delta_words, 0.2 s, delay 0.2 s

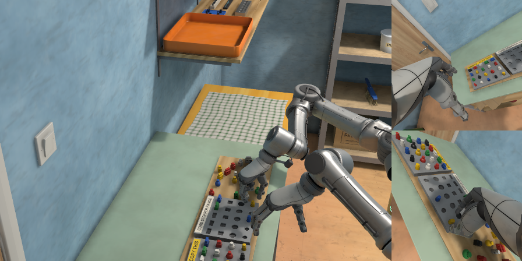R 205 1102 1432, 9 100 0, -96 9 -27, 18, tips 15 27 134, 16 75 135, 7 47 75, -11 45 67. L 224 886 1034, 0 100 0, 100 0 -2, 104, tips 9 10 133, 25 -112 135, 6 -113 135, -11 -113 131. Base. Camera 1164, 0 50 86, 100 -1 0

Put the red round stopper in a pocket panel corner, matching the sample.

R right 4 up 15 away 73 cw 4 tipleft 2 close 3t500502500i500498500m500500502r500499505 L right 0 tipaway 0 B500500500
